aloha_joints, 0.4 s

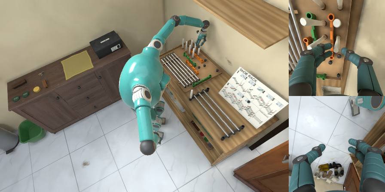R joints 51 86 -118 124 13 -34 26, 124 -393 636, -1 2 -100, 34 94 2, 59, tips 0 -39 145, 12 37 146, -12 37 146. L joints 73 91 -84 64 -68 73 24, 420 619 868, -7 -5 -100, 78 62 -8, 22, tips 0 19 145, 12 -20 146, -12 -19 146. Torso joints 463. Base. Camera 309 -793 2115, -22 50 -84, 97 20 -14
[1.274, 1.589, -1.467, 1.120, -1.182, 1.282, 0.427, 0.17, 0.000, 0.019, 0.145, 0.012, -0.020, 0.146, -0.012, -0.019, 0.146, 0.886, 1.497, -2.054, 2.171, 0.232, -0.601, 0.449, 0.47, 0.000, -0.039, 0.145, 0.012, 0.037, 0.146, -0.012, 0.037, 0.146, 0.463, 0.000, 0.000, 0.000]

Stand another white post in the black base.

[1.248, 1.569, -1.470, 1.106, -1.178, 1.252, 0.421, 0.08, 0.000, 0.014, 0.143, 0.012, -0.016, 0.145, -0.012, -0.016, 0.145, 0.887, 1.497, -2.054, 2.171, 0.232, -0.601, 0.449, 0.47, 0.000, -0.039, 0.145, 0.012, 0.038, 0.146, -0.012, 0.038, 0.146, 0.463, 0.000, 0.000, 0.000]
